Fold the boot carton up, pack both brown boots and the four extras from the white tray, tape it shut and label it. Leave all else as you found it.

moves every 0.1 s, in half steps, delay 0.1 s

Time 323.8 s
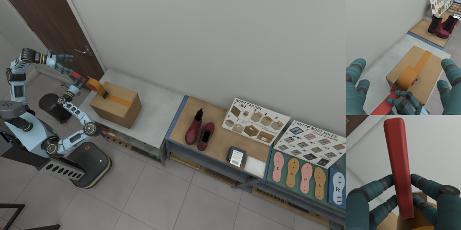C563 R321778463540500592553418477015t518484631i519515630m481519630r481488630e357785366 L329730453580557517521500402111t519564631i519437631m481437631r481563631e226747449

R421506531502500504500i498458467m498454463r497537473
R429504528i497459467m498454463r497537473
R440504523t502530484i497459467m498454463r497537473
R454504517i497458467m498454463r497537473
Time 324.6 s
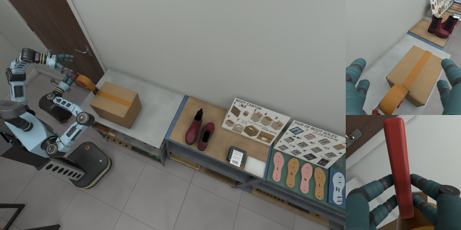C563 R302778470540500592552418477015t518484631i519515630m481518629r481487630e345784380 L329730453580557517521500402111t519564631i519437631m481437631r481563631e226747449

Ri497458467m498459466r497544468
R500496496i497459468m497461468r497546466 L499498494
Ri497459469m498461468r497545467
Ri497459469m498461468r497545467
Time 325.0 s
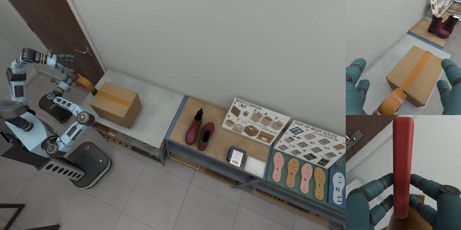C563 R303779471540501592555419477015t520484631i519515630m481513628r481482631e345784380 L329730453580557517521500402111t519564631i519437631m481437631r481563631e226747449

Ri497459468m498461468r497545467
R501498494i497459469m498461469r497545467 L501500494
Ri498459469m498461469r497545467
R501496494500500496500i498459469m498461469r498545467
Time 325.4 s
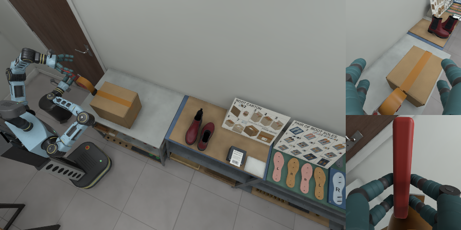C563 R302779471540501592555420477015t520484631i519515630m481513628r481482631e345784380 L329730453580557517521500402111t519564631i519437631m481437631r481563631e226747449

Ri498459469m498461469r498545467 L499498494
Ri498459469m498461469r498545467
Ri498459468m498461469r498545466
Ri498459468m498461469r498545466
R496498496497500494500i498459468m498461469r498545466
